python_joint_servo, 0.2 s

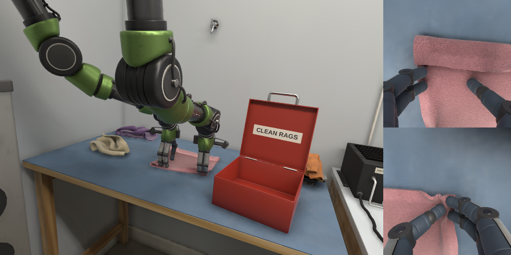R joints 1 2 74 16 -37 156, 520 -213 20, 0 0 -100, -97 -23 0, 0, tips 0 -11 146, 12 6 147, -12 6 147. L joints -37 19 51 -37 -44 -118, 524 -58 22, -1 0 -100, 100 7 -1, 57, tips 0 38 146, 12 -36 147, -12 -36 147. Torso joints 798. Base. Camera -257 -481 397, 89 38 -25, 41 -91 7
right.servo_j([0.021, 0.027, 1.290, 0.271, -0.651, 2.730])
right.gripper.move(0.000)
right.move_thumb(0.000, -0.011, 0.146)
right.move_index(0.012, 0.006, 0.147)
right.move_middle(-0.012, 0.006, 0.147)
left.servo_j([-0.648, 0.335, 0.888, -0.644, -0.776, -2.053])
left.gripper.move(0.057)
left.move_thumb(0.000, 0.038, 0.146)
left.move_index(0.012, -0.036, 0.147)
left.move_middle(-0.012, -0.036, 0.147)
torso.move(0.798)
base.move(0.000, 0.000, 0.000)

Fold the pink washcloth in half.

right.servo_j([0.022, 0.027, 1.285, 0.271, -0.649, 2.729])
right.move_thumb(0.000, 0.016, 0.130)
right.move_index(0.012, -0.015, 0.136)
right.move_middle(-0.012, -0.016, 0.135)
left.servo_j([-0.624, 0.301, 0.941, -0.624, -0.776, -2.094])
left.move_thumb(0.000, 0.037, 0.146)
left.move_index(0.012, -0.037, 0.147)
